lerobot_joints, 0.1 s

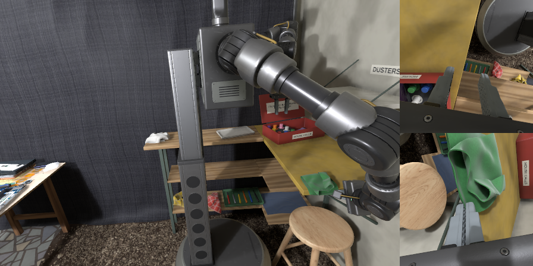R joints 52 48 -109 72 -6 42 -55, 443 -250 3, 3 86 -50, 2 50 87, 2. L joints 103 10 -109 134 -69 -2 120, 349 98 246, 0 0 -100, -100 3 0, 36. Torso joints 836. Base. Camera -72 -891 548, 0 93 -36, 100 -4 -8
{"right_j1.pos": 51.6, "right_j2.pos": 47.5, "right_j3.pos": -109.0, "right_j4.pos": 72.4, "right_j5.pos": -6.4, "right_j6.pos": 41.8, "right_j7.pos": -54.8, "right_grip.pos": 2, "left_j1.pos": 102.9, "left_j2.pos": 9.9, "left_j3.pos": -109.0, "left_j4.pos": 134.0, "left_j5.pos": -69.2, "left_j6.pos": -2.3, "left_j7.pos": 119.7, "left_grip.pos": 33, "t1.pos": 835.8, "forward.pos": 0.0, "left.pos": 0.0, "turn_left.pos": 0.0}

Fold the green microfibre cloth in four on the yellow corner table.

{"right_j1.pos": 52.3, "right_j2.pos": 47.8, "right_j3.pos": -109.3, "right_j4.pos": 73.6, "right_j5.pos": -7.0, "right_j6.pos": 40.5, "right_j7.pos": -54.6, "right_grip.pos": 1, "left_j1.pos": 102.9, "left_j2.pos": 9.9, "left_j3.pos": -109.0, "left_j4.pos": 134.0, "left_j5.pos": -69.2, "left_j6.pos": -2.3, "left_j7.pos": 119.7, "left_grip.pos": 33, "t1.pos": 835.9, "forward.pos": -0.1, "left.pos": 0.0, "turn_left.pos": 0.0}
